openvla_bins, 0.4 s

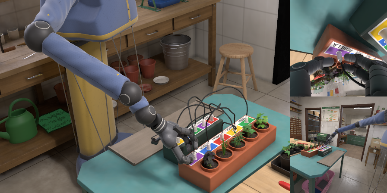R 187 222 1657, 70 60 38, 17 -66 73, 24, tips 0 -24 159, 15 23 160, -15 22 161. Base. Camera 1878, -7 -88 -47

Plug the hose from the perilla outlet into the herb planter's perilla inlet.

80 132 97 128 128 128 37 128 129 128 128 127 128 128 128 127 128 128 128
